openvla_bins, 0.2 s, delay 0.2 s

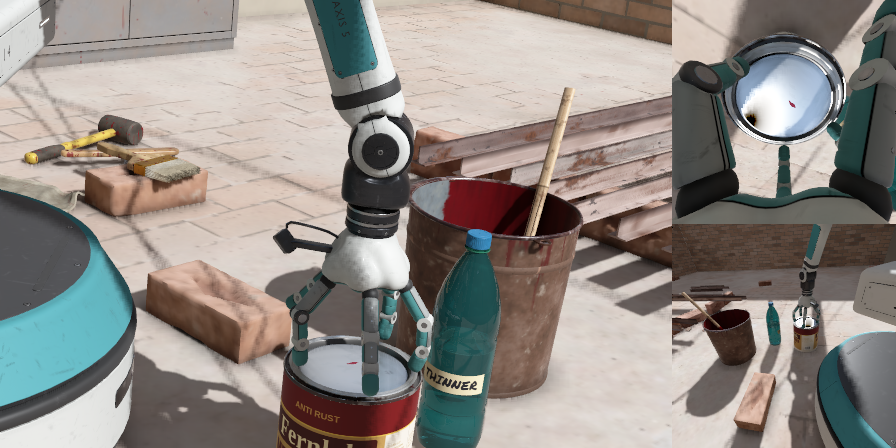R 24 145 1310, -10 94 34, 91 -5 41, 123, tips 0 -70 146, 111 -36 131, 41 56 147, -41 57 147, -111 -36 131. Camera 792, 10 -93 -34

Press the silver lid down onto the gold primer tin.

127 133 130 128 128 128 203 128 128 128 128 128 128 128 128 128 128 128 128 128 128 128
